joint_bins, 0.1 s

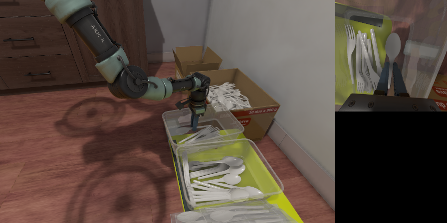R joints 57 26 -76 68 26 -76 25, 444 -57 282, 0 0 -100, 24 97 0, 10. Torso joints 268. Camera 60 -473 836, 39 67 -64, 86 -50 0

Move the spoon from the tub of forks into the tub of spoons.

133 127 127 138 126 119 128 22 128
